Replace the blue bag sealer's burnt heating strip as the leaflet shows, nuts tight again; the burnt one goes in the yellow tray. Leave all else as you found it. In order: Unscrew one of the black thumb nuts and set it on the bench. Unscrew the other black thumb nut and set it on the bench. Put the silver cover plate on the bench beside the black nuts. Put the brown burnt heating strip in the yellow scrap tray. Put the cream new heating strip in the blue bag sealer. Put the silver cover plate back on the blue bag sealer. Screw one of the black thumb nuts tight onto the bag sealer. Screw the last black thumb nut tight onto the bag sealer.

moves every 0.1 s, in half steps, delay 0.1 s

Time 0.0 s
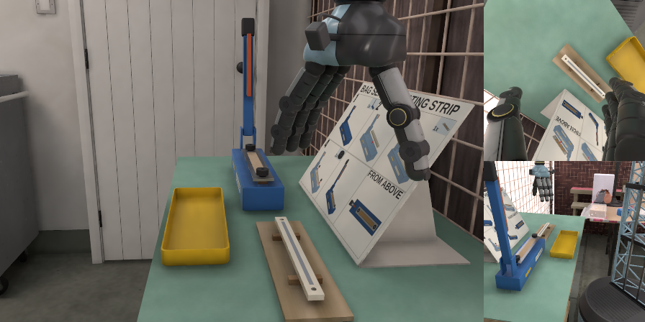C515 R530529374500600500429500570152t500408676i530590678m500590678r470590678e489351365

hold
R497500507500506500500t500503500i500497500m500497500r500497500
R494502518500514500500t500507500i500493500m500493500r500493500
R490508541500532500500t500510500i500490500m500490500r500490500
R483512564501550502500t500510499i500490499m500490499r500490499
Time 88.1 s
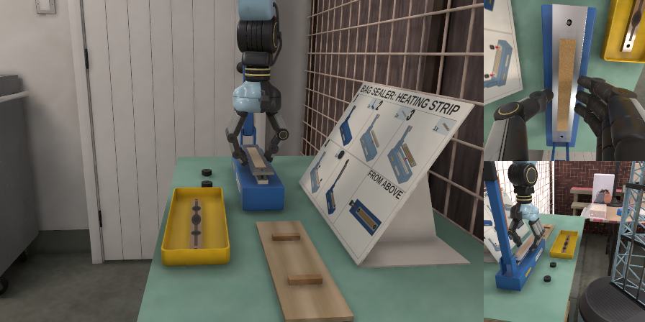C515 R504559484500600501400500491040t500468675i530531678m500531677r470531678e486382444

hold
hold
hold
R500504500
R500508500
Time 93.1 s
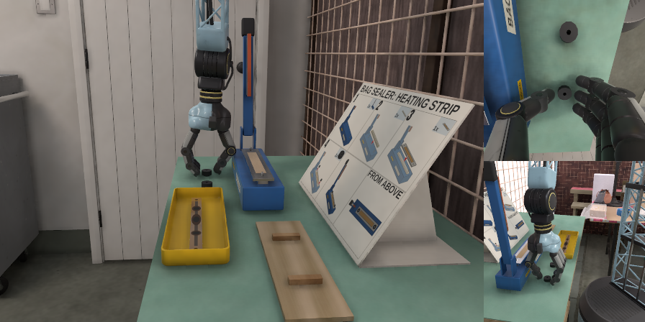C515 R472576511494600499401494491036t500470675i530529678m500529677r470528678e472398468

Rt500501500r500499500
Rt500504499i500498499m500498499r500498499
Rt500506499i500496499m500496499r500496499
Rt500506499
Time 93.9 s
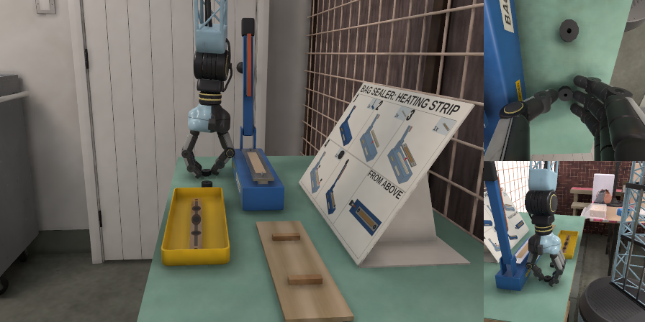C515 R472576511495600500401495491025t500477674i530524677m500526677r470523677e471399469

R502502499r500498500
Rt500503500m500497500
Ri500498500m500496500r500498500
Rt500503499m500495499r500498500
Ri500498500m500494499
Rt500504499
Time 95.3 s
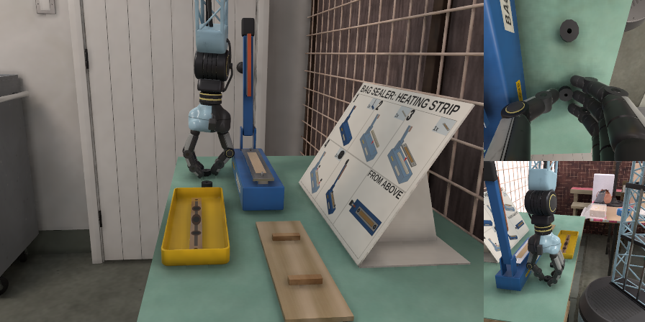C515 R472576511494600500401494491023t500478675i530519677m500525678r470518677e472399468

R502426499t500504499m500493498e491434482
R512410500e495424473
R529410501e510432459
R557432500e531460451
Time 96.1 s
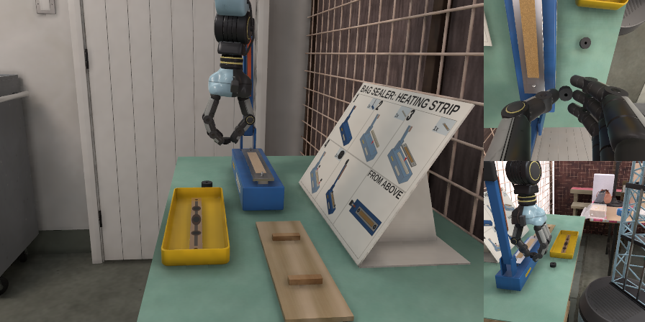C515 R489553511494600500401494491023t500479675i530519677m500525678r470518677e478383455

R561504500
R533502501
R513500502
hold
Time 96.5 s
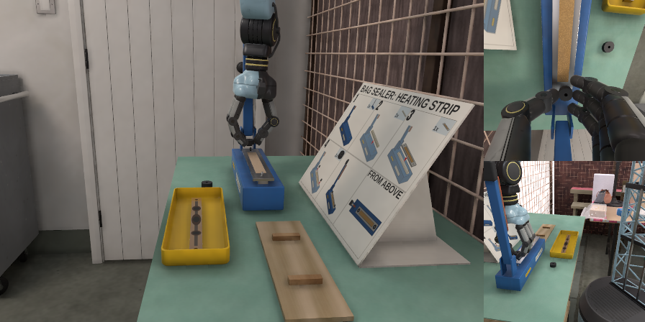C515 R502554511494600499401494491023t500479675i530519677m500525678r470518677e485389450

R500500500
hold
hold
hold
hold
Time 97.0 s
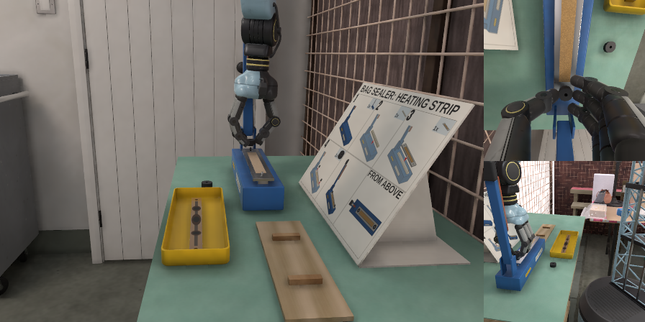C515 R502554511494600500401494491023t500479675i530519677m500525678r470518677e485389450

hold
R500502504
R501506509
R501510509
R500510504
R498510501
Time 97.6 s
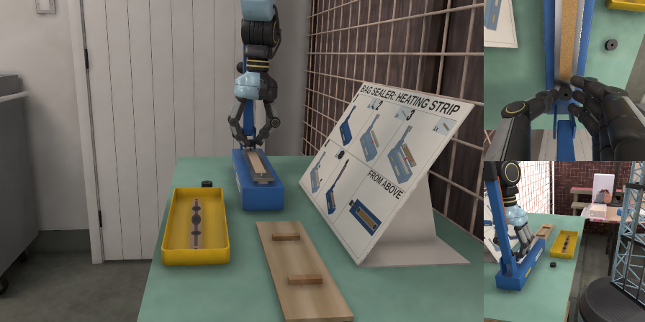C515 R503555512494600500401494491023t500479675i530519677m500525678r470518677e485390450

R500508500
R500506500
Rm500493498
Rt500504499
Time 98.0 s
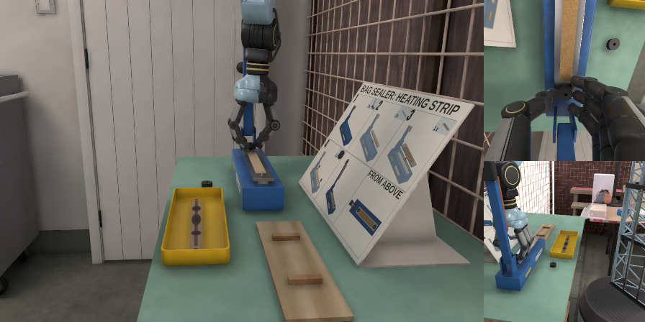C515 R503557512494600499401494491023t500478675i530519677m500525678r470518677e486392451

hold
R500500500500504500500
R500502500500516500500
R500502500500528500500
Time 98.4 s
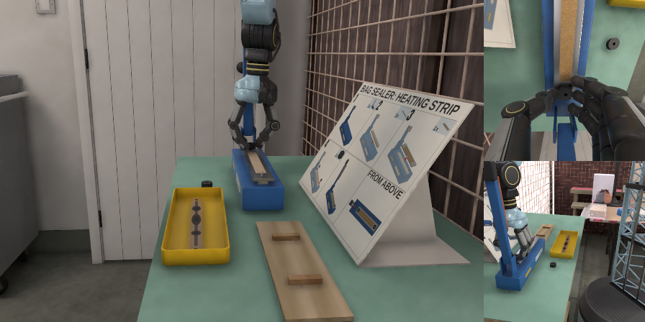C515 R503557512494600500400494493023t500478675i530519677m500525678r470518677e486392451

R500502500499542498500t500503499
R500500500499548498500t500504499
R500496500500532500500i500499500m500493498
R499494498r500499500
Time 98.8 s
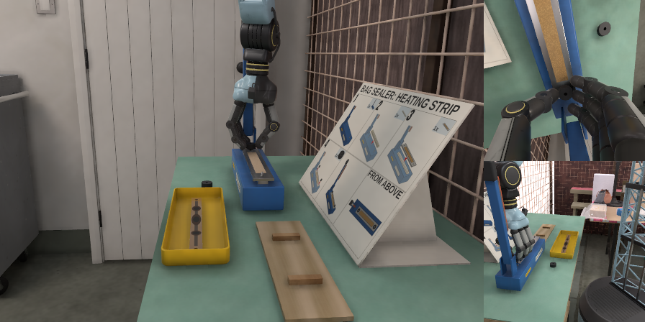C515 R503557512495600501403495522023t500478675i530519677m500524678r470519677e483390454

R500492500500502500500
R500494500t500505499
hold
hold
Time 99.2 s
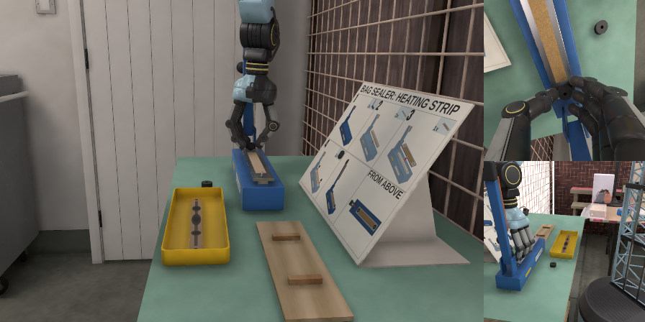C515 R502557512495600501403495523023t500477676i530518677m500524678r470519677e482389454

R500496500501504502500t500503499m500497499r500499500
R500496500t500499500m500499500r500500501
Ri500501500m500501500r500501500
R500496500500498500500t500499500
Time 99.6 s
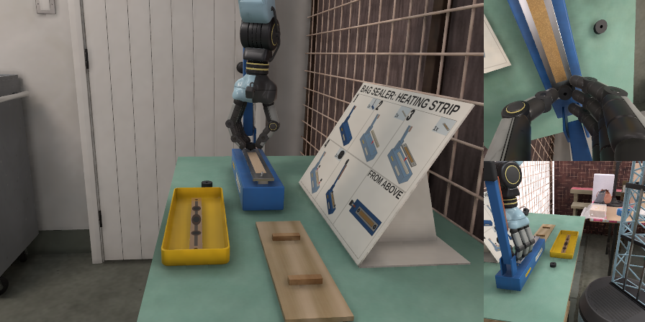C515 R503557512494600502403494524024t500476676i530518677m500524678r470519678e483389453

R501496502500496500500t500499500i500502500m500501500r500501499
R500498500500492500500t500498500i500502500m500501500r500502500
R497500499503488498500t500495500i500506500m500505500r500507500
R492502498507482496500t500492500i500510501m500508500r500513501
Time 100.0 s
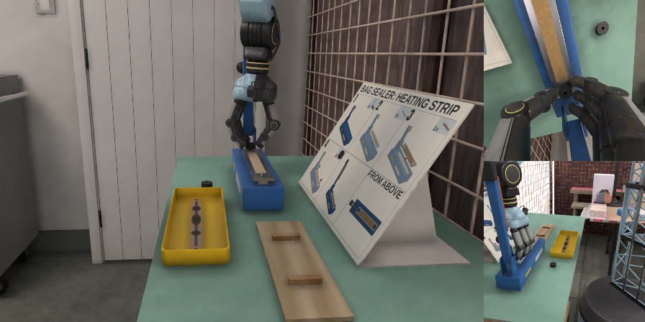C515 R503556512495600502402495520028t500475676i530520677m500526678r470520677e483389453

R487502494515472493500t500491500i500511501m500508500r500513501
R483504492518464491500m500505500r500508501
R486504492517468494500i500505500m500501500r500503500
R490504495514478496500m500499500
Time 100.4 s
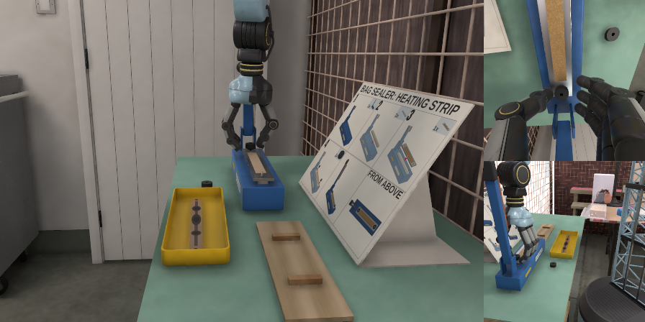C515 R500557512499599511400499499044t500466676i530530678m500534678r470533679e483386451

R495502496508488497500
hold
hold
Rt500501499
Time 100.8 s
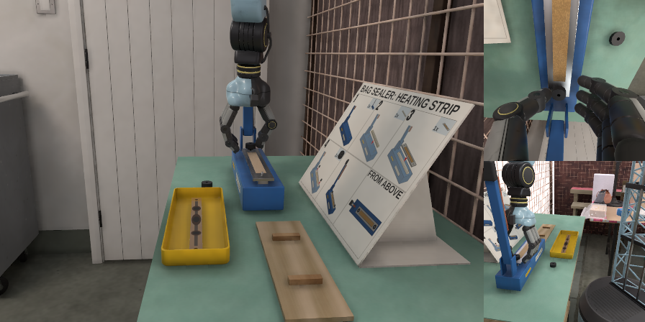C515 R499557511499599516400501491045t500464676i530532678m500533678r470533678e485385448

hold
hold
R492500484t500502499
R487500468
R476500465
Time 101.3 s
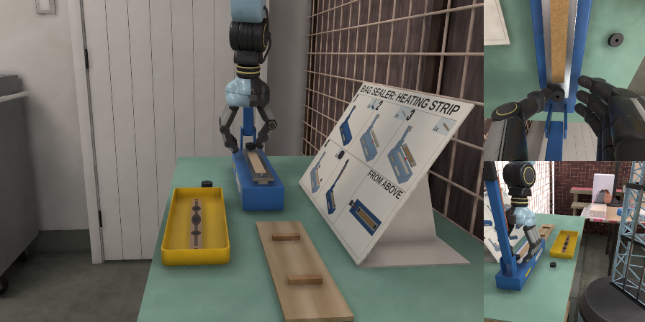C515 R498557509499599516400500491047t500462676i530532678m500533678r470533678e485385448

R465500477t500505500
R457500496
R456500513t500506499
R463500532t500508499
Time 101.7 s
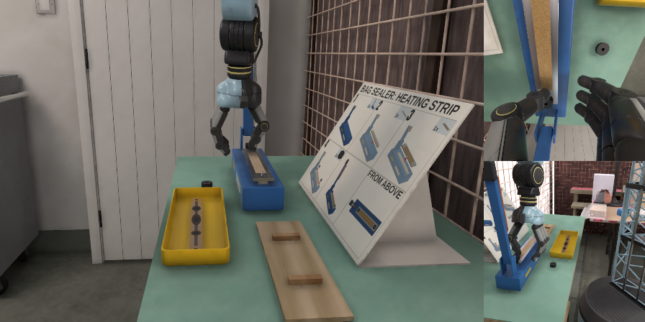C515 R492557505499599516400500492047t500462676i530532678m500533678r470533678e482382450

R477500547
R498498553
R516500542t500498501
R531500528t500496501
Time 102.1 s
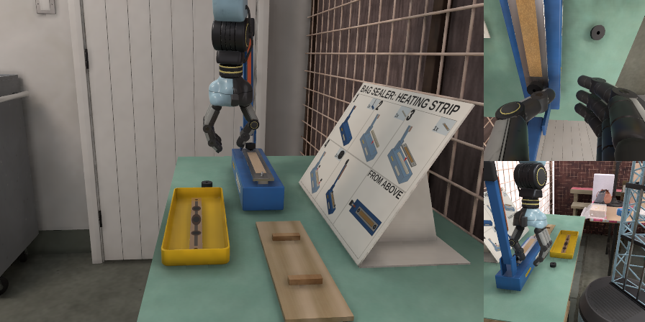C515 R488557513499599515400500491038t500471675i530532678m500533678r470533678e478382455

R539502514t500495501
R543500497t500493502
R542500481t500491502
R532502464t500491502
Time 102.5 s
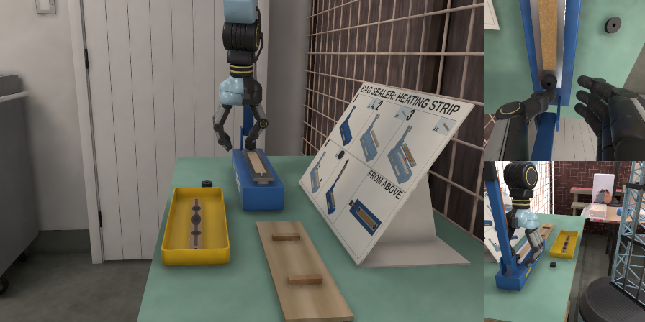C515 R495557517499599516400500490040t500469675i530532678m500533678r470533678e482386453

R516502453
R496500455t500497500
R480500463t500500499
R468500475t500502499
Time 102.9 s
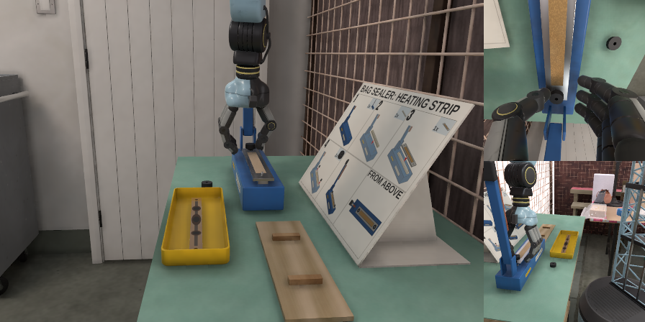C515 R498557508499599516400500491048t500461677i530532678m500533678r470533678e485385448

R462500488t500504499
R458500507t500506499
R461500524t500508499
R472500543t500508499
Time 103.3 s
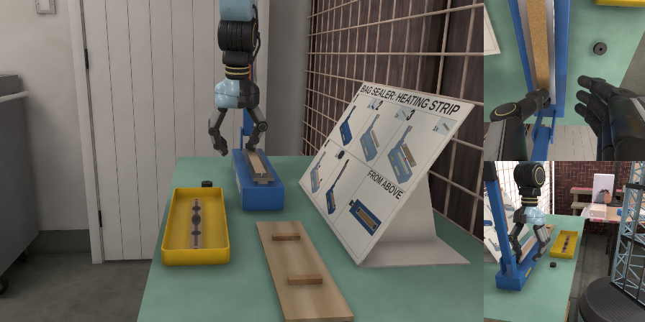C515 R491557505499599515400500492049t500461676i530532678m500533678r470533678e481382451

R486498558t500507499
R509498556
R527500535t500497501
R538500516t500496501e520518487
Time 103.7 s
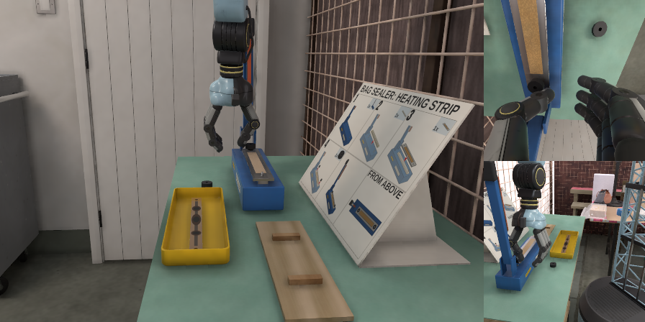C515 R490557515499599515400500491038t500471675i530532678m500533678r470533678e479384455

R543500504t500494501
R544502487t500492502
R538502470t500491502
R524502455t500492501
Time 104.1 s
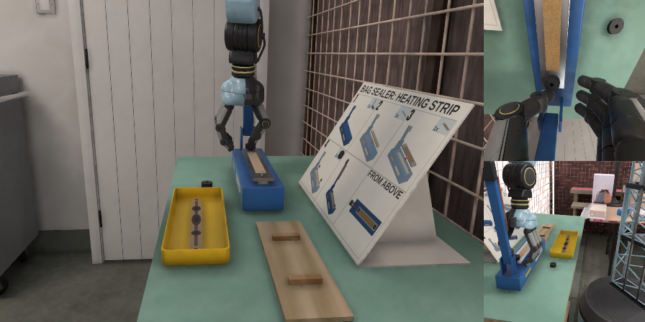C515 R497557516499599516400501490042t500467676i530532678m500533678r470533678e482386452

R503502451
R483500461
R470500471t500501500
R464500487t500503500
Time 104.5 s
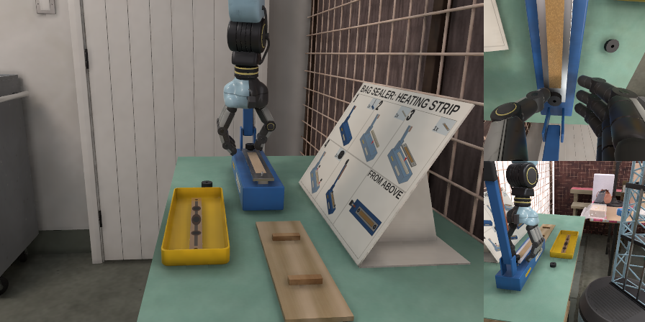C515 R497557507499599516400500491049t500460676i530532678m500533678r470533678e485384448

R458500500t500505500
R460500520t500507499
R467500537t500508499
R483498553t500507499
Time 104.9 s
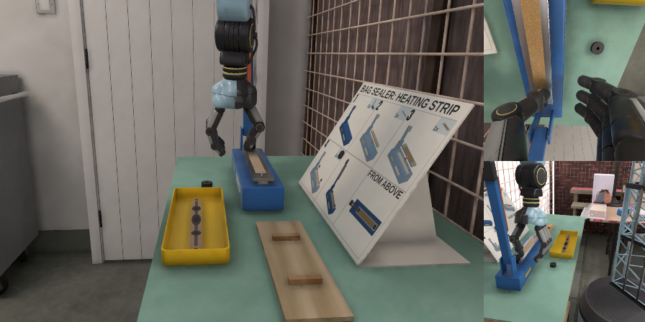C515 R489558506499599515400500493042t500467675i530532678m500533678r470533678e479382454

R502498557
R522502540t500498501
R534502524t500497501
R542500507t500495501
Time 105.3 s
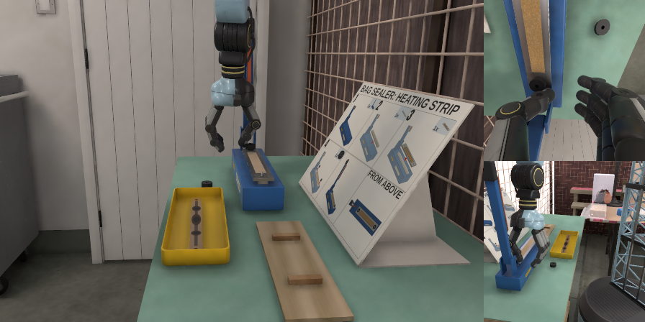C515 R490557516499599515400500491038t500471675i530532678m500533678r470533678e478384456

R545500493t500492501
R539502476t500491501
R532502461t500491501
R515502467t500495501
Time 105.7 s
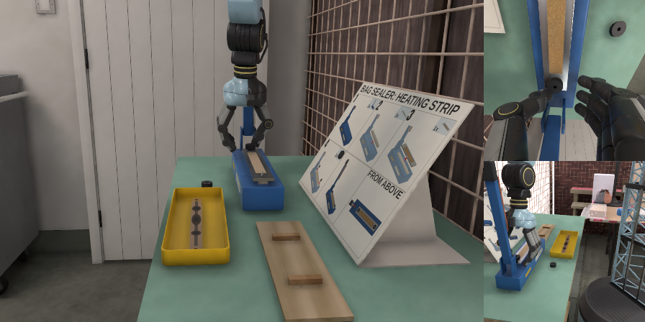C515 R498557514499599516400501490045t500464676i530532678m500533678r470533678e483386451

R503500486
Rt500502500
Rt500503500
hold
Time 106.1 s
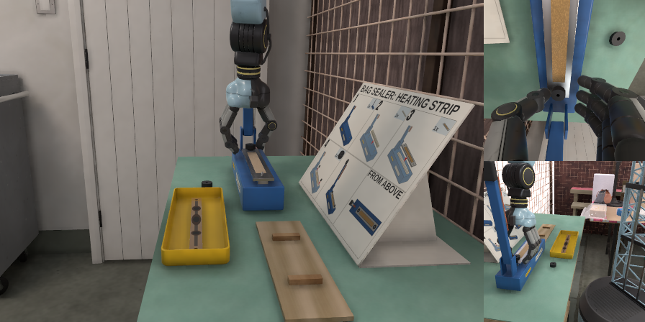C515 R499558511499599516400500491047t500462676i530532678m500533678r470533678e485386448

hold
R494500483t500502499
R488500465t500503499
R475498464
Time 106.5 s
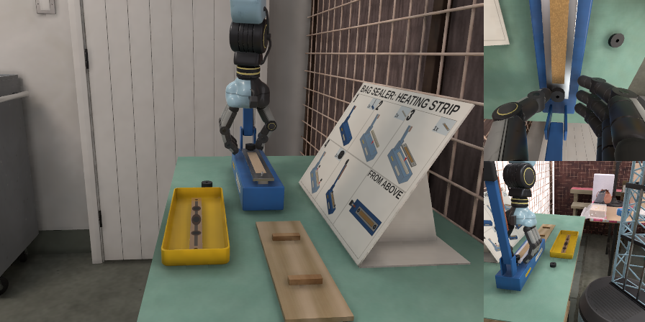C515 R498558508499599516400500491047t500462676i530532678m500533678r470533678e485385448

R462498476
R457500498t500504499
R456500516
R464500534t500505499
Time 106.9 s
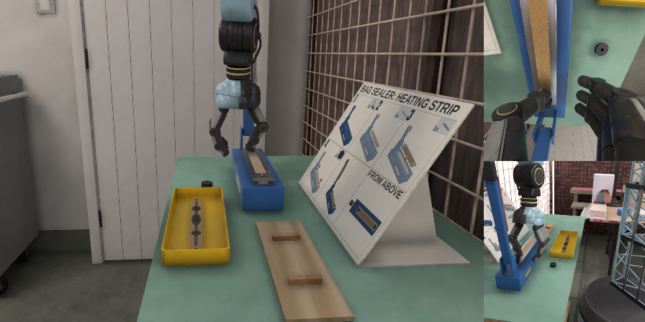C515 R492558505499599516400500492045t500464676i530532678m500533678r470533678e482382450

R479500550
R502498553
R521500541t500498501
R535500526
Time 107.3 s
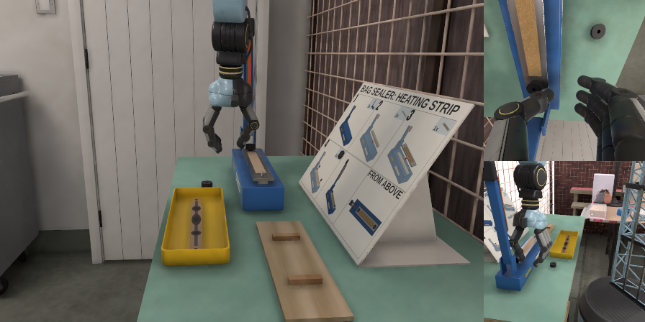C515 R488557514499599515400500491040t500470675i530532678m500533678r470533678e478383455

R543500513t500496502e523518484
R546500495t500494502e526512477
R541502475t500493502e527506472
R529502459t500493501e523498472
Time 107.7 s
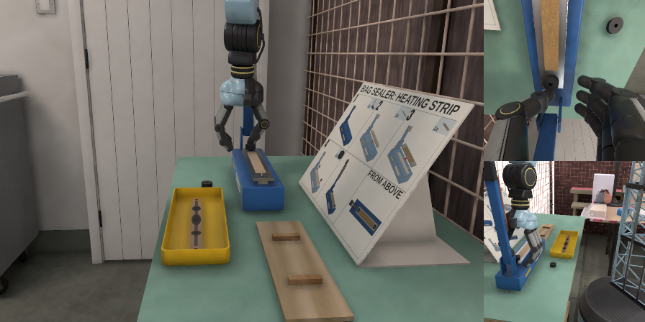C515 R497557515499599516400501491042t500467676i530532678m500533678r470533678e483386451

R511502449t500495501e515490474
R491500454t500498500e500482488
R474500462t500500499
R462500481t500502499
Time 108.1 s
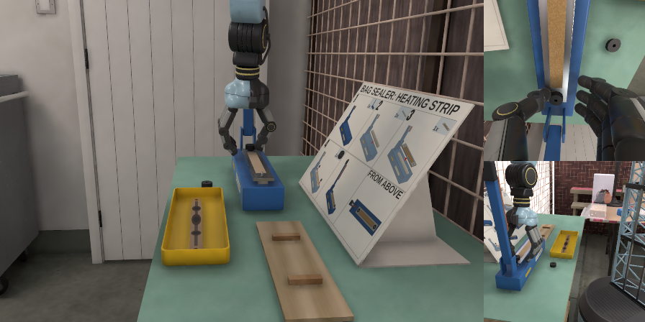C515 R497558507499599516400500491047t500462677i530532678m500533678r470533678e485385448

R456500497t500503499
R457500515t500505499
R462500533t500506499
R481500549t500506499
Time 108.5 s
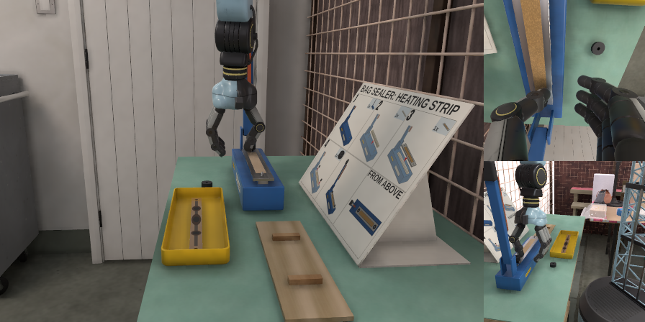C515 R490558505499599515400500493047t500463676i530532678m500533678r470533678e480382452

R499498559t500503500
R523500545t500499501
R535500530t500497501
R544502510t500496501
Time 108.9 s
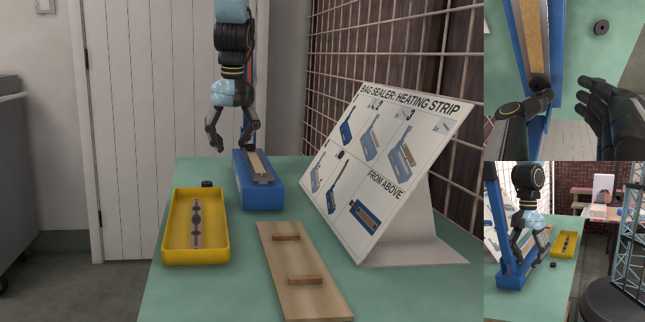C515 R490558516499599515400500491038t500471675i530532678m500533678r470533678e479385455

R548502494t500494501
R541502475t500493502
R531502462t500492502
R516502469
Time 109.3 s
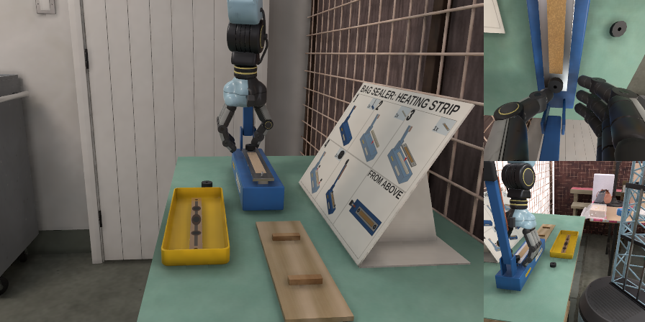C515 R498558513499599516400501490046t500464677i530532678m500533678r470533678e484387450

R507500484t500498500
Rt500501500
Rt500502499
Rt500503499
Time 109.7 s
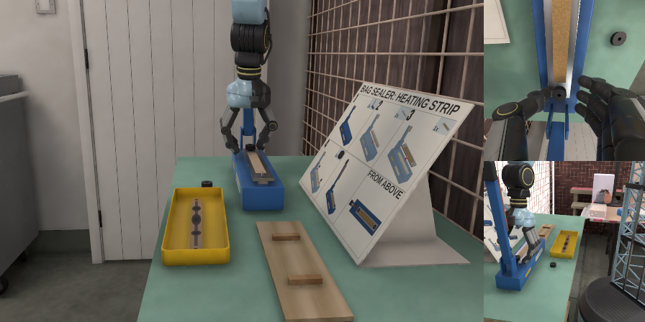C515 R499558511499599516400500491047t500463677i530532678m500533678r470533678e485386448

hold
hold
R496500482
R489500467
R477500463
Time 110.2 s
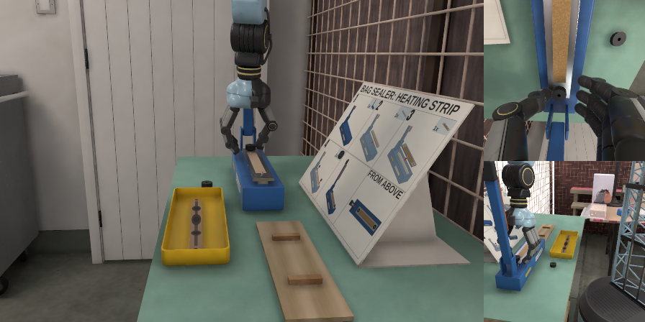C515 R499558510499599516400500491045t500464676i530532678m500533678r470533678e485386448

R464500475t500502500
R456500494t500502500
R456500508
R462500526t500504499
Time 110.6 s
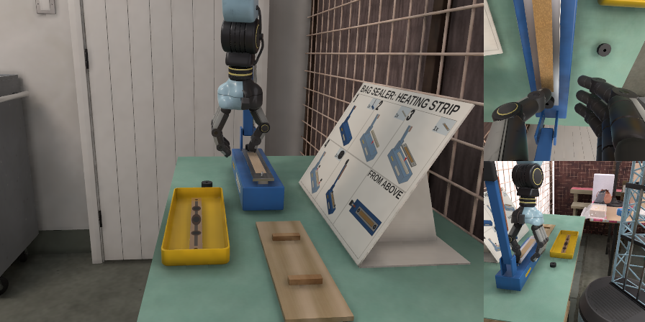C515 R493558505499599516400501491046t500463676i530532678m500533678r470533678e482382450

R474500542
R492500552
R509500546
R527500535
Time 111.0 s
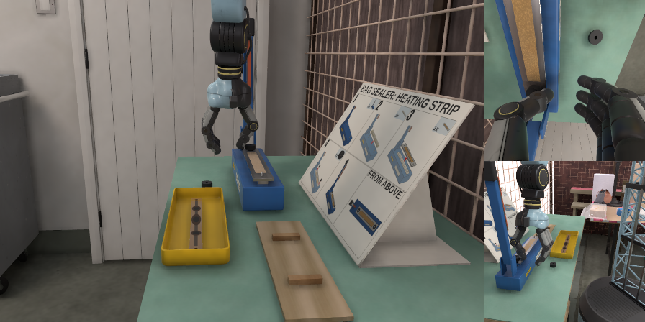C515 R487558511499599516400500491041t500468675i530532678m500533678r470533678e477383456

R539500525t500497501
R545500508
R546500491t500495501e525508475
R537500472t500496501
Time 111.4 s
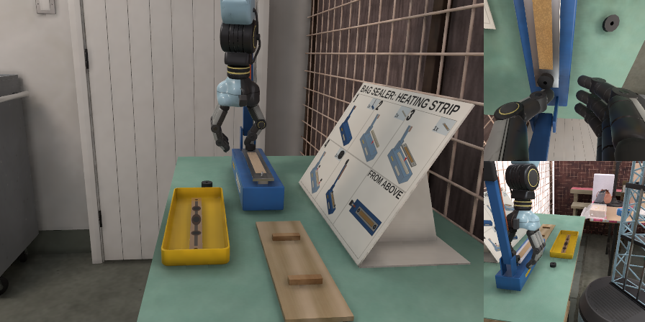C515 R495558517499599515400500491042t500468675i530532678m500533678r470533678e482387452

R529500463497500502500t500499501i500499500m500498500r500498500
R526498477482500504500t500503500e504510500
R525496499469500507500t500508498i500497499m500497499r500497499e489526528
R510496513474494507500t500511497i500495499m500495499r500495499e489526528
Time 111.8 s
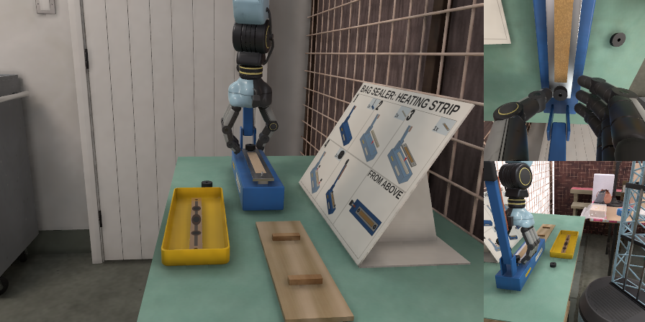C515 R501558511497600508400498491041t500466676i530532678m500531678r470531678e484389451

R503498505488484503500t500501500i500499500m500498500r500499500e497516511
R502500499498452501500t500501501i500497501m500497500r500497500
R498500501500420500500t500499501i500501501m500499500r500500501
R499500503500404500500t500505499i500498499m500498499r500498499
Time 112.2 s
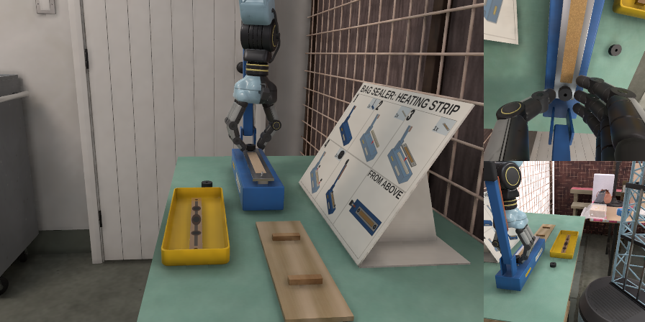C515 R502557512494600499403494475034t500471675i530529678m500528678r470529678e485392452

R499498503500408500500t500502500i500498500m500498500r500498500
R500500500500436500500t500504500i500495500m500496500r500495500
R500500500500470500500t500503501i500493501
R498500501500500500500i500496500m500496500r500496500
